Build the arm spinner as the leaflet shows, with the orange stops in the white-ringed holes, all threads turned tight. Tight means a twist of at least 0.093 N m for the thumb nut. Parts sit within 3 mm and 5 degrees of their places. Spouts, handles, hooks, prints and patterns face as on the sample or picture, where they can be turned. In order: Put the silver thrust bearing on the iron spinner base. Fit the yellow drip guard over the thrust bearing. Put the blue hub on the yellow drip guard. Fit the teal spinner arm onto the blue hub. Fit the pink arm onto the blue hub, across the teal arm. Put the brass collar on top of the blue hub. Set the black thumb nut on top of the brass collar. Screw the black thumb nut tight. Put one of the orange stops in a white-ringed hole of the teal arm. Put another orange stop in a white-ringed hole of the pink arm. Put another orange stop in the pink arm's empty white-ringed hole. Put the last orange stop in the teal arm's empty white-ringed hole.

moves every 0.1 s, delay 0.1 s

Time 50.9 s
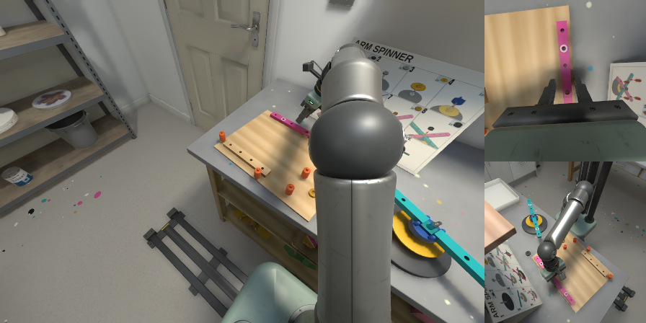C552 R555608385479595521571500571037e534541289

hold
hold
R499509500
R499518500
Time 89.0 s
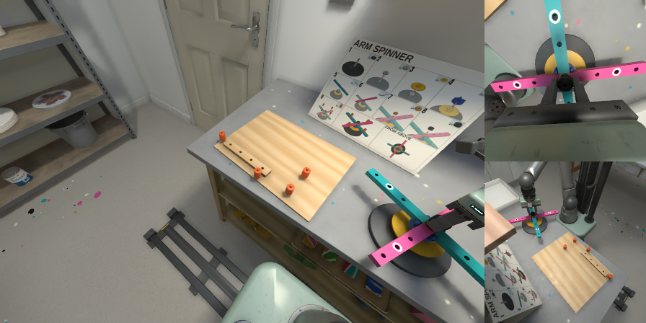C552 R606598284500600500597500525030e571527201

R500500501500554500500
R501500501500554500500e479492513
R501500501501554500500
R501500501501554500500
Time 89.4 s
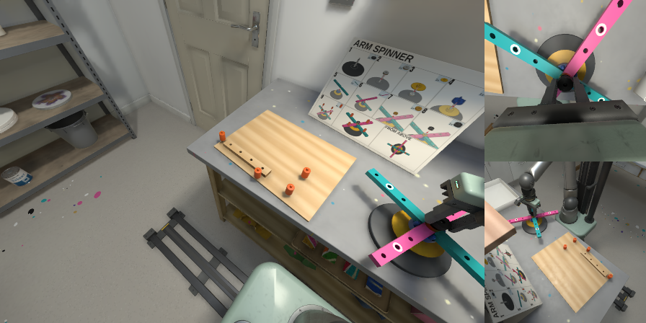C552 R606598284500600500583500444030e560522208

R501500500500554500500
R501500500501554500500e491498507
R501500500501554500500
R501500500500554500500
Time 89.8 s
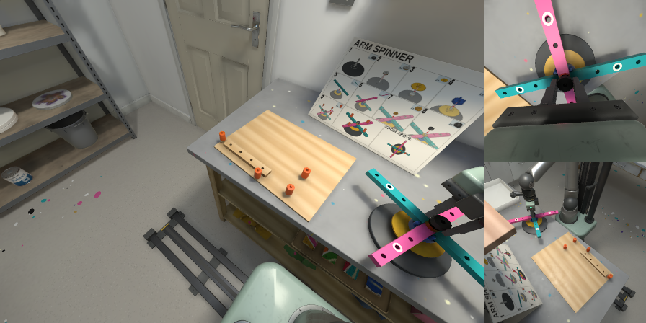C552 R606598284500600500514500401030e554521212

R501500500500554500500
R501500500500554500500e495500503
R501500500500550500510
R501500500500530500509
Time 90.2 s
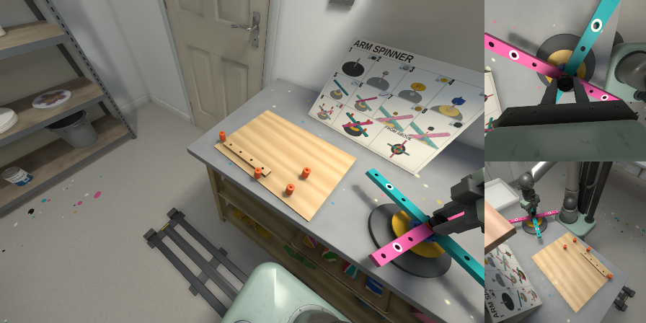C552 R606598284500600500436500423030e551520215

R500500500500506500500
R499499500500478499500
R499500499500456499500
R500500499500447500500
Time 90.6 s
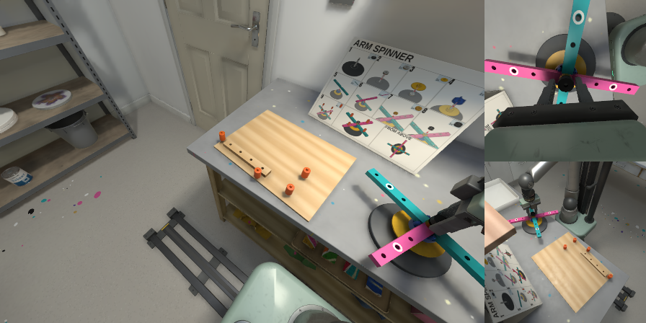C552 R606598284500600500427500432039e550520215

R501500500500446500500e509501494
R500500501500446500500
R500500500500445500500
R500500500500445500500e511503491
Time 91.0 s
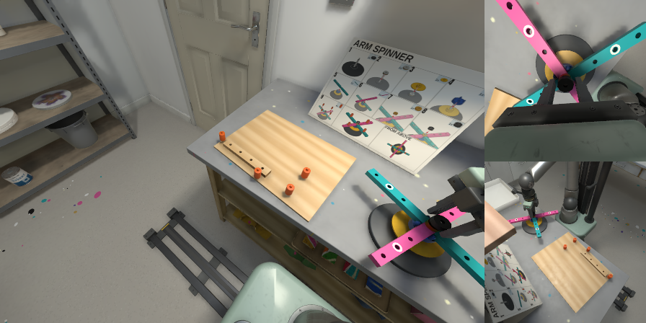C552 R606598284500600501500501400039e553521213

R500500500500445500500
R500500500500446499500e515504489
R500499500500446499500
R500500500500446500500e520506488
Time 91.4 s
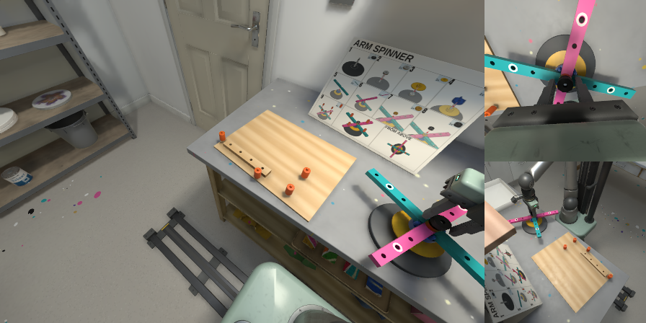C552 R606598284500600501575500434039e559522208

R500500500500446500500
R500500500500445500500e528511484
R499500500500446499500
R500500500500446499500e535516484
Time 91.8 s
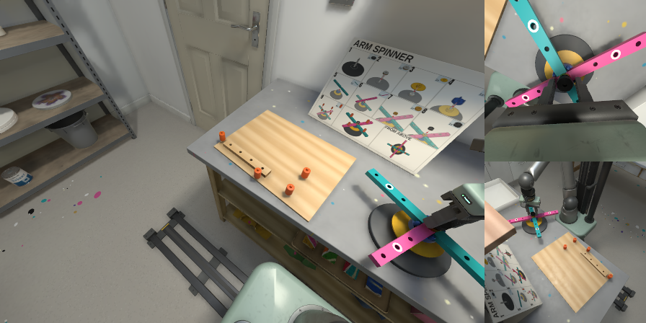C552 R606598284500600501599500512039e569526202

R500500500500446500500
R500501500500446500500e540523488
R500500500500446499500
R500500500500446500500e541528493
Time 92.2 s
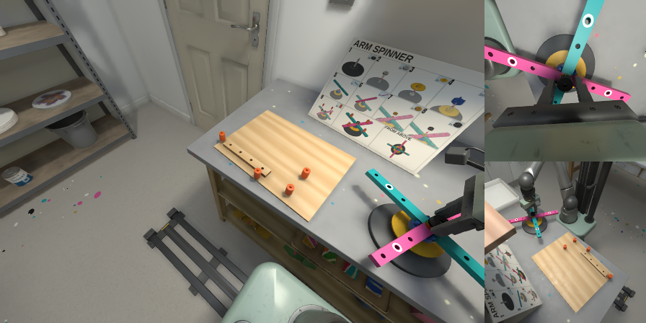C552 R606598284500600501558500582039e585534196

R499500500500446500500
R500500500500446500500e541531499
R500500500500446499500
R501500500500446500500e537534506
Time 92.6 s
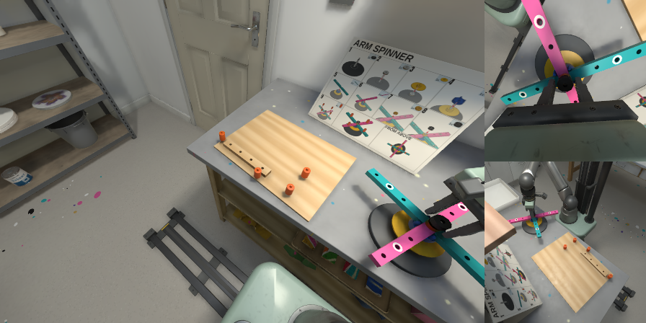C552 R606598284500600500478499598039e604547194

R500500499500450500500
R500501500500469500500
R499500500500490500500
hold
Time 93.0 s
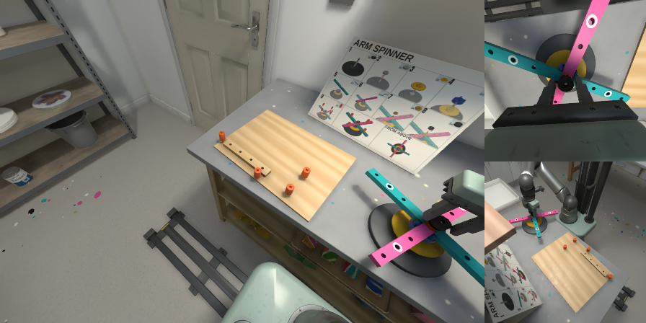C552 R606598284500600501421500562039e616559196

R500500500500500500485
R500500500
hold
hold
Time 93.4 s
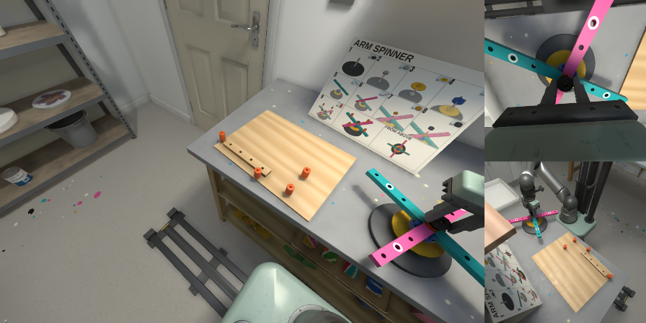C552 R606598284500600501421500561031e616559196

hold
R500500500500500500490
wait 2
R500500500500523500500e487486496
R500500500500547500500
R500500500500555500500e464466494
R500500500500554500500
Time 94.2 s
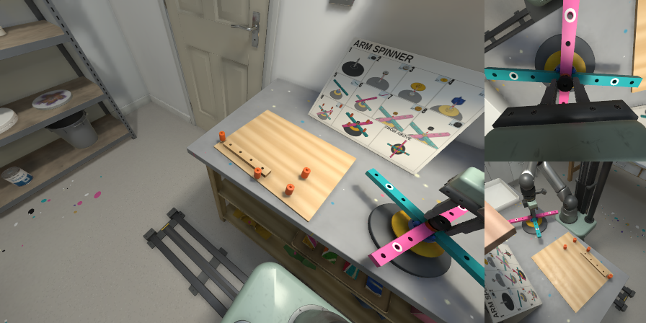C552 R606598284500600501456499590031e610553194

R500500500500554500500
R500500500500554501500e460470503
R500500500500554500500
R500500500500554500500e460475510
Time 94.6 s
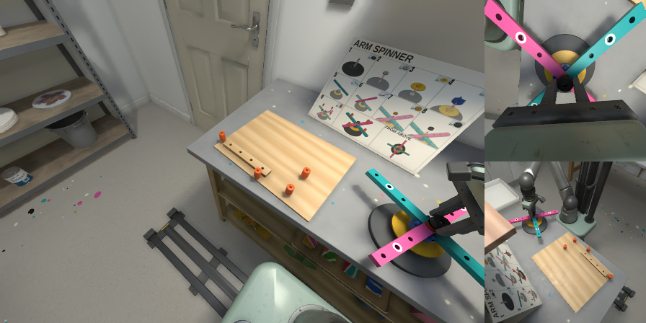C552 R606598284500600501537499593031e593539194

R500500500500555500500
R500500500500554500500e462480515
R500500500500554500500
R500500501500554501500e468485517
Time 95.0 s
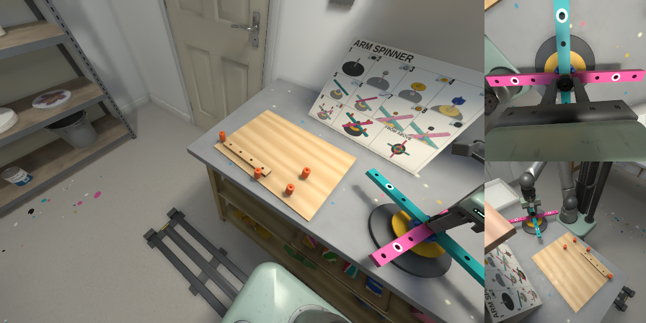C552 R606598284500600501594500535031e575529199

R500500501500554501500
R500500501500554500500e476491515
R501500500500554500500
R501500500500554501500
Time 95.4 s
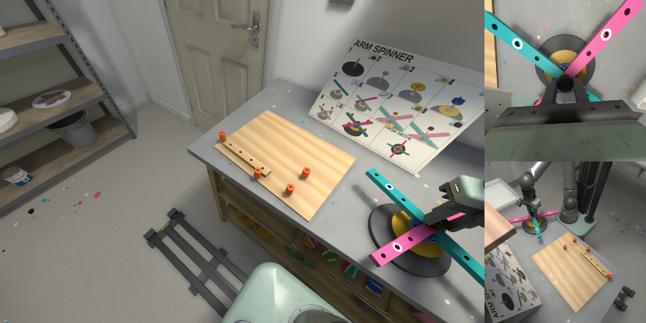C552 R606598284500600500589500454031e562523206

R501500500500554500500e486496511
R501500501500554500500
R501500500501554500500
R501500500501554500500
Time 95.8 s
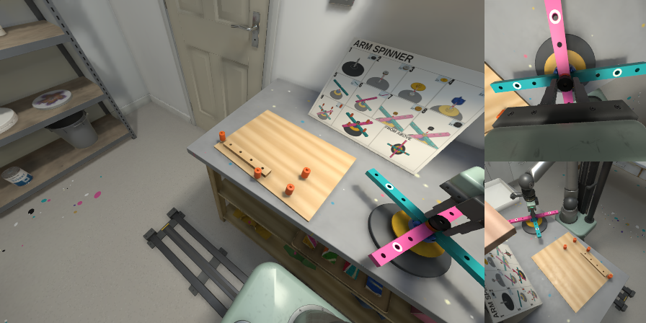C552 R606598284500600500525500403031e555521212

R501500500500554500500e494499505
R501500500500554500500
R501500500500554500500
R501500500500551500510
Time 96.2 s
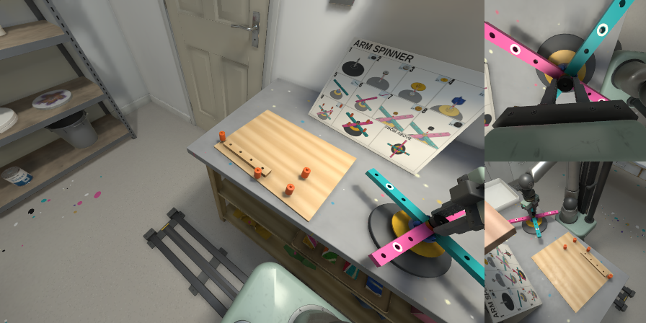C552 R606598284500600500445500417031e551520215

R501500500500531500508
R500500500500510500500
hold
R500499500500496500500
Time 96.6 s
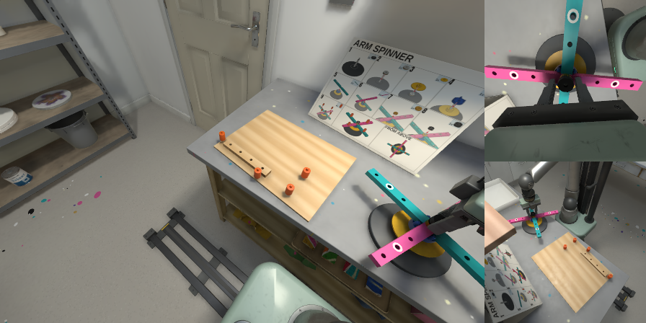C552 R606598284500600500417500444039e549520216

R500499500500476500500
R500500500500456499500e506501493
R500500500500447499500
R500500500500445500500
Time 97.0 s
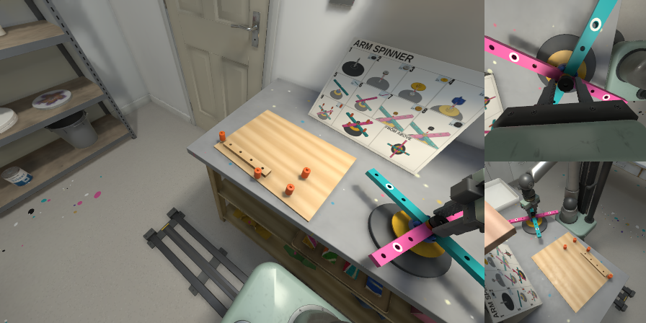C552 R606598284500600500450501413039e550520215

R500500500500445500500e509502493
R500500500500446500500
R500500500500446500500
R500500500500446500500e512503491
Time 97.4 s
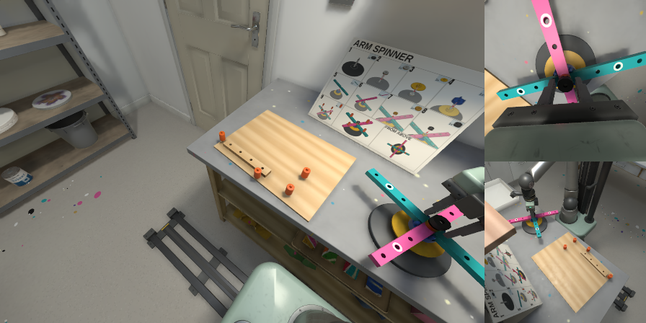C552 R606598284500600501531501405039e554521212

R500500499500445500500
R500500500500445499500
R500500500500446499500e519506488
R500500500500446500500
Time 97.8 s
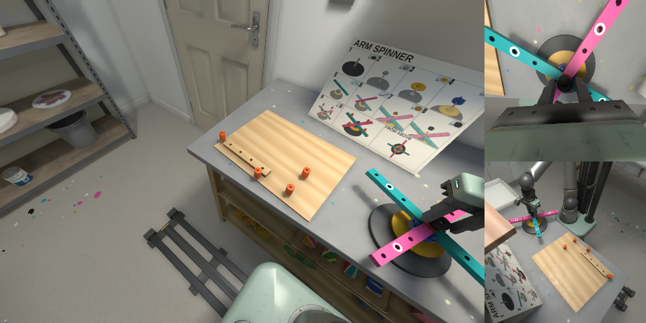C552 R606598284500600501592500460039e560522208

R500500500500446500500e527510485
R499500500500445499500
R500500500500445500500e534516484
R500500500500446500500
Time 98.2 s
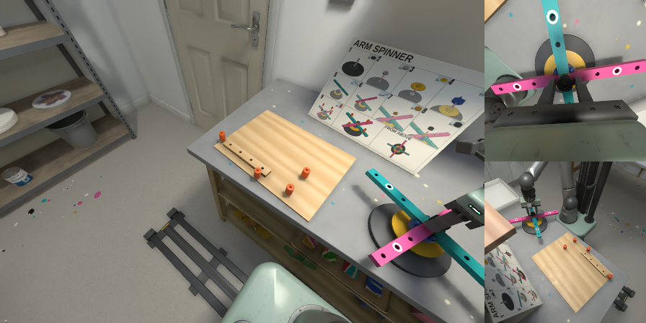C552 R606598284500600501591500542039e571527201

R500500500500446499500e540521487
R499500500500446499500
R500501500500446500500e542527492
R500500500500446500500
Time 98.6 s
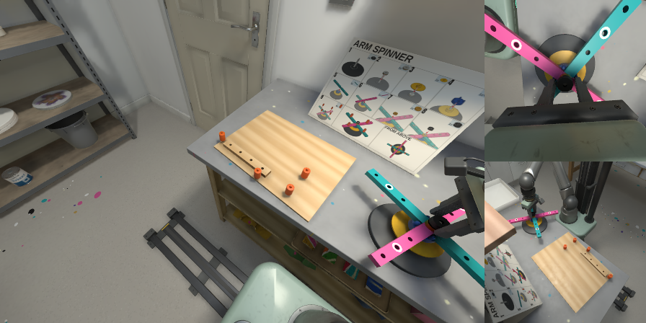C552 R606599284500600501530499595039e589536195

R500500500500446500500e540531499
R500500500500446500500
R501500500500446500500e538534505
R500500500500450499500
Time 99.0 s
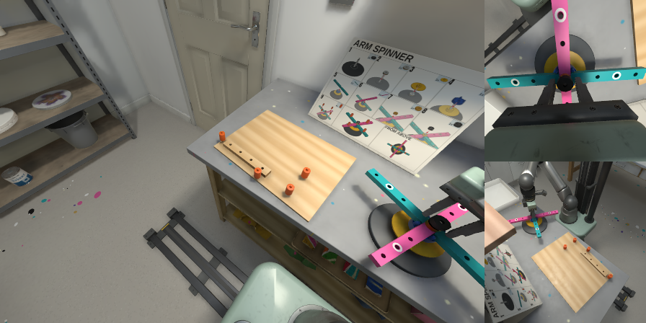C552 R606598284500600500449499586039e607550194

R500500500500469499500
hold
hold
R500500500500500500486
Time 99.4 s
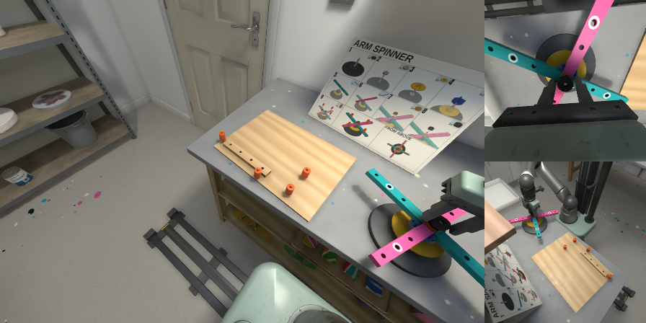C552 R606598284500600500421500561039e615558196

hold
hold
hold
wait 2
R500500500500523501490e487487496
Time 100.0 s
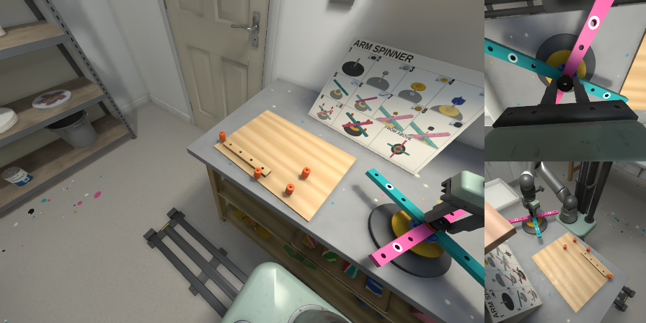C552 R606598284500600500420500561031e615558196

R500500500500546501500
R500500500500553500500e465468494
R500500500500553500500
R500500500500553500500
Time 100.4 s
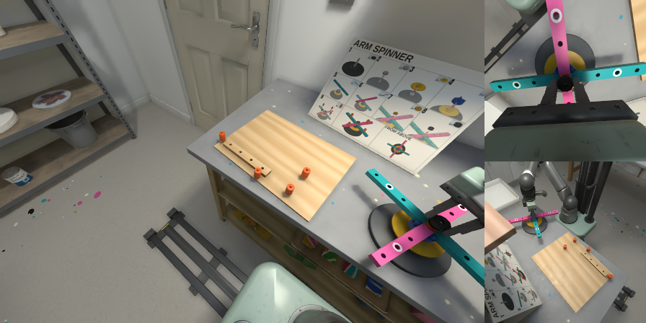C552 R606598284500600500474500596031e605549194

R500500500500553500500e461471503
R500500500500553500500
R500500500500553500500e461476510
R500500501500553500500
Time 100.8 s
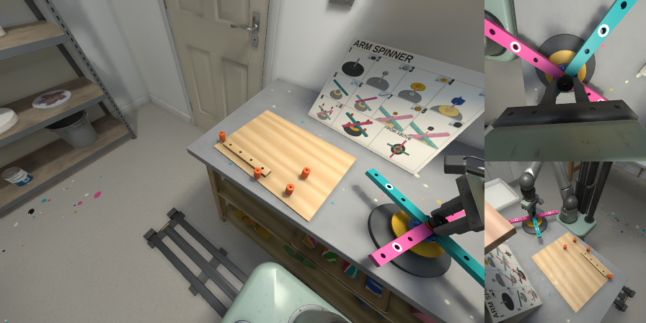C552 R606599284500600500553500585031e588536195

R500500501500553500500
R500500501500553500500e466483515
R500500501500552500500
R500500501500553500500
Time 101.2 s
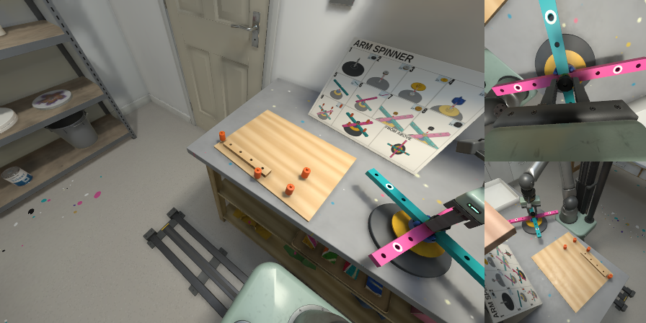C552 R606598284500600500598500520031e571527201

R500500501500553500500e476491514
R501500501500553500500
R501500501501553500500
R501500501501553500500e487497509
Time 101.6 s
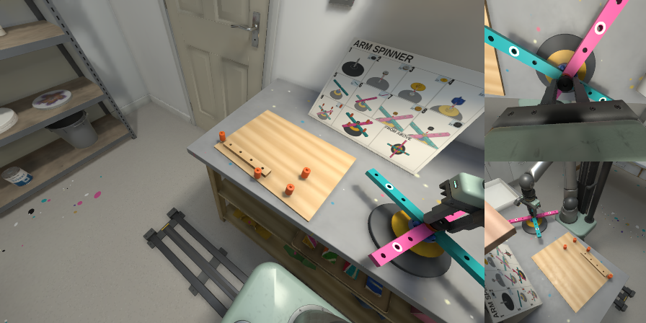C552 R606599284500600500581500441031e560522208

R501500501500552500500
R501500501500552500500
R501500501501553500500
R501500500501553500500
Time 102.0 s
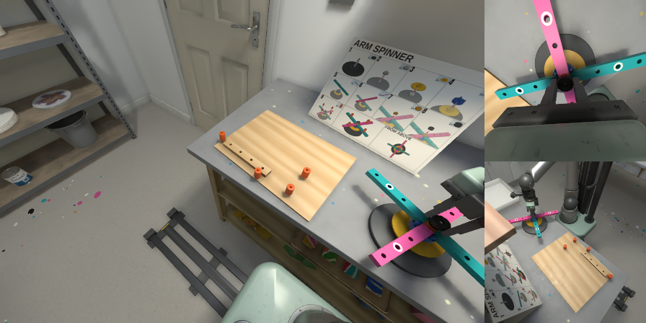C552 R606599284500600500513500401031e554521213

R501500500500551500500e495499503
R501500500500542500500
R501500500500531499500
R501500500500522499500
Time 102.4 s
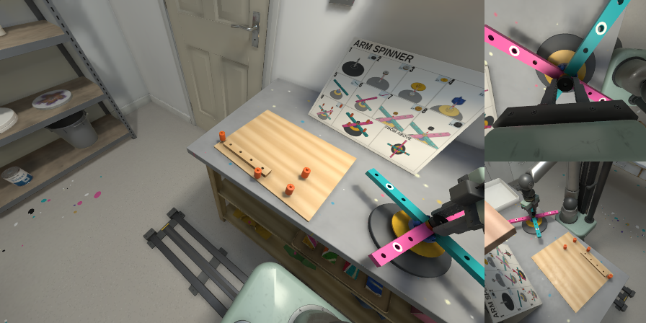C552 R606599284499600500446500416031e551520215

R501500500500515500500
R500500501501508500500
hold
hold
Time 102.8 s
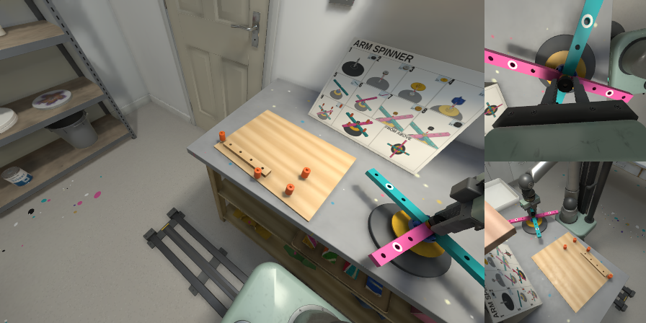C552 R606599284500600500431500427030e550520216

R500500500500500500500
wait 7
R500500500500500500515
hold
hold
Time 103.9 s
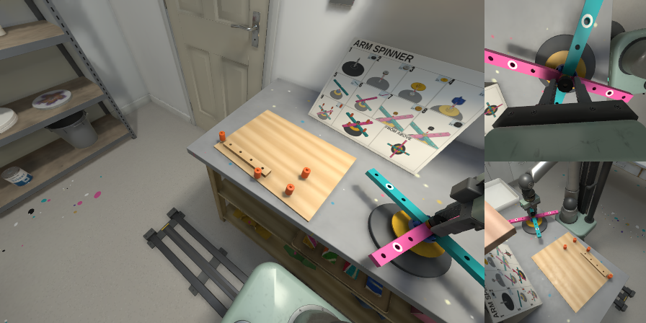C552 R606599284500600500431500427045e550520216

hold
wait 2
R500491501
R497483503500498499500
R489481508499490498500
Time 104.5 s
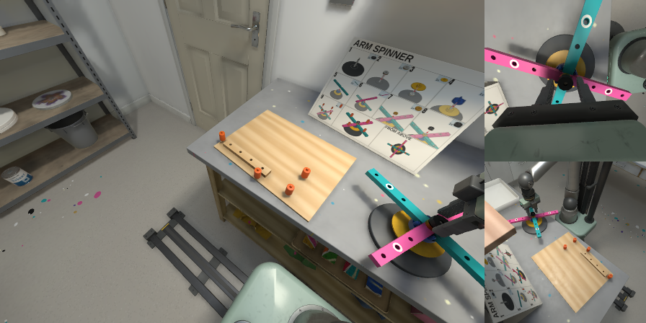C552 R606596284500600500432500427045e550520215

R481484514498480498500
R477491519498474497500
R474498521498472496500
R473503521498471496500
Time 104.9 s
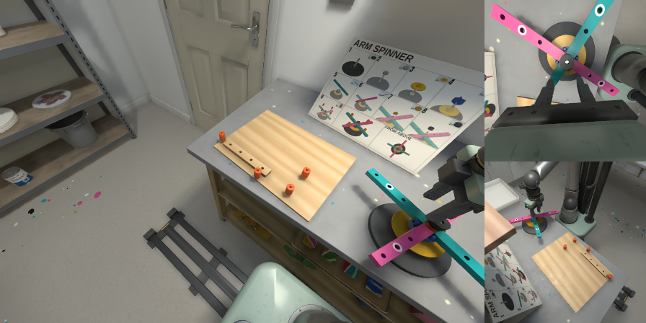C552 R597590291505600498458500409045e550520214

R473506521499471496500
R474507522500472496500
R474507522500472496493
R473507522500471496500
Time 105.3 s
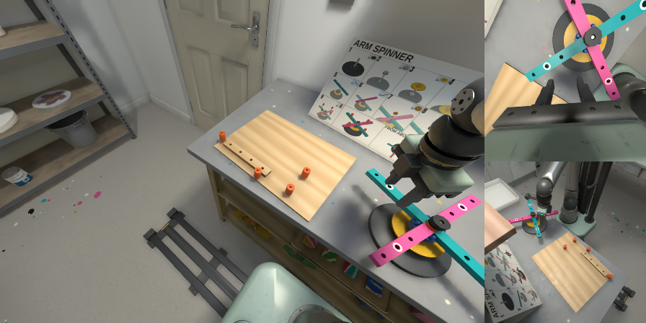C552 R585593300512599500501500400042e551520215

R473507522501472497500e505500505
R473508522501472497500
R473508522502471496500
R473508522503472496500
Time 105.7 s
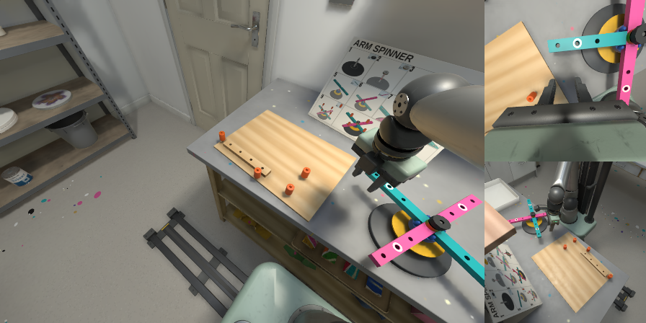C552 R573596310516598507544499410038e552520218

R473507522503472497500
R472508523502471497500
R472509523503472498500
R473509523504472498500
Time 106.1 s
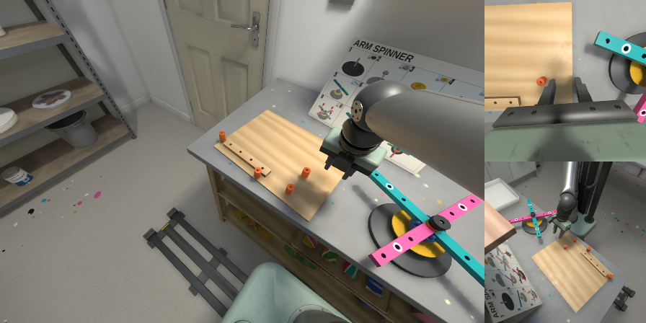C552 R561600320515597518578499438038e551519222

R474510521504473498500
R477512517503478499500
R484511512502485500500
R492506507501492500500
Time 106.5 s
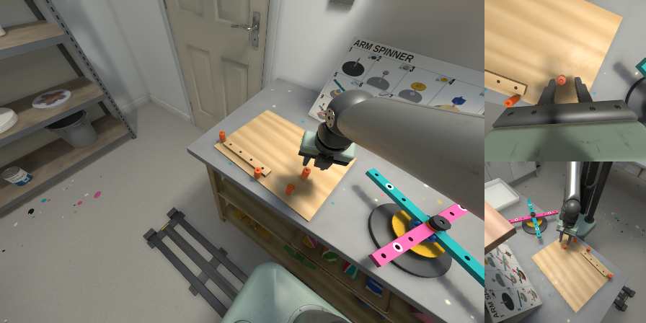C552 R550605329509596527596499470038e550519227

hold
R500500500
hold
R500501499
R500508499
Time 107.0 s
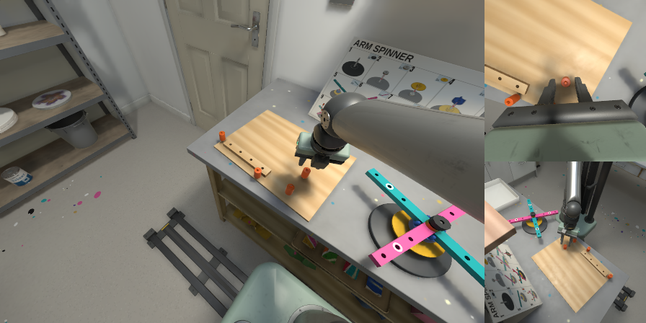C552 R549606330508596528597500475038e550519228

R500515499
R500518499
R500517499
R500514499
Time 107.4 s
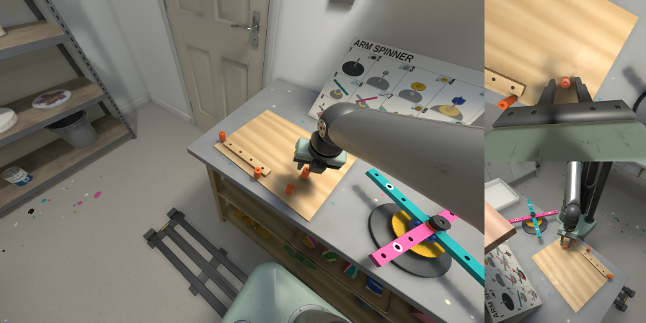C552 R549611330508596528597500474038e549519230

R500509500
R500505500
hold
hold
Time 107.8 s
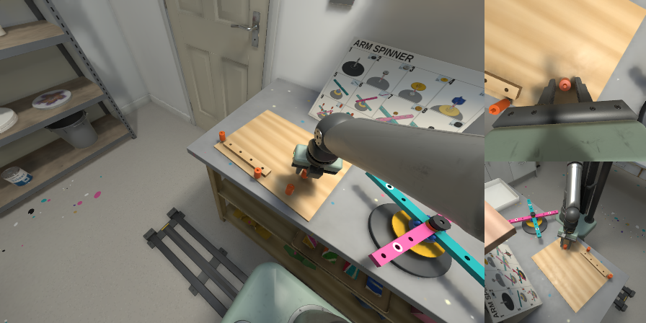C552 R549616330508596528597500474038e548519232

R500499500500500500473
hold
R500500500
hold
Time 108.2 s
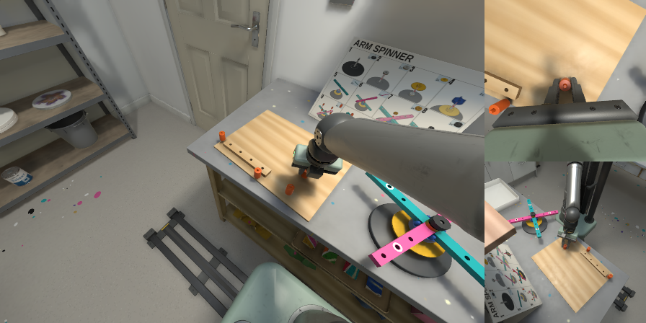C552 R549615330508596528597500474021e548519232

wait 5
R500499500
R500492500
R501483499
R509474491500502500500
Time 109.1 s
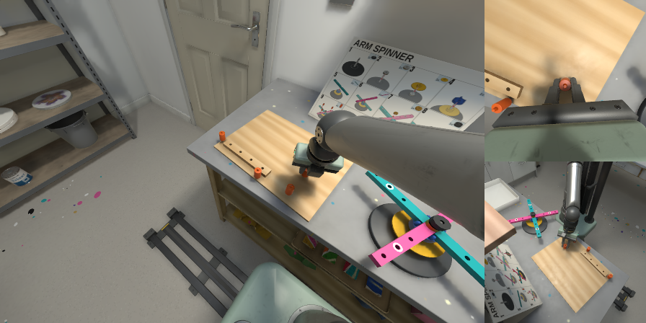C552 R549613329508596528597500474021e548519231

R517469482500505500500e506501470
R526473473500507500500
R531481468500507500500
R534486465500507500500
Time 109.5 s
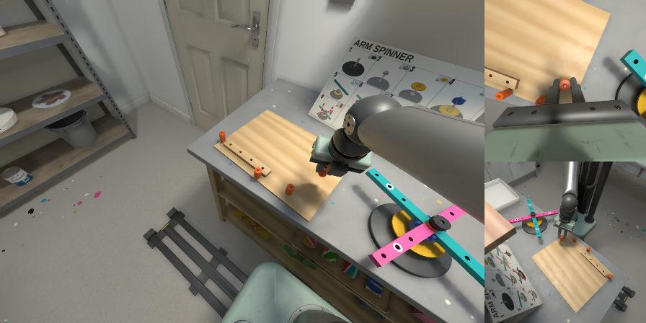C552 R558601320510595528594500467021e551520219

R535489464500507500500
R536491464499508500500
R535491464499508500500e503510467
R535491464499507500500
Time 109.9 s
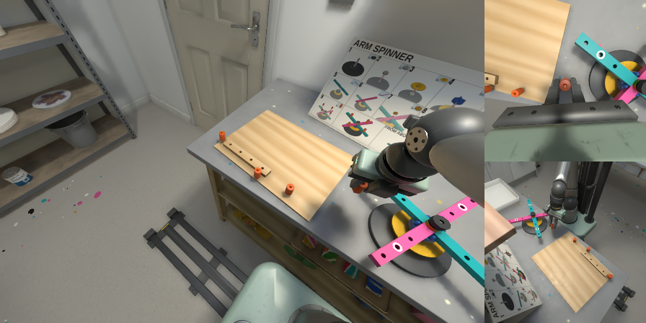C552 R573596304513596527590500456021e553523202

R535491464500507500500
R535492464500508499500e502513470
R535492463499508499500e507514471
R535491464499507500500e509515473
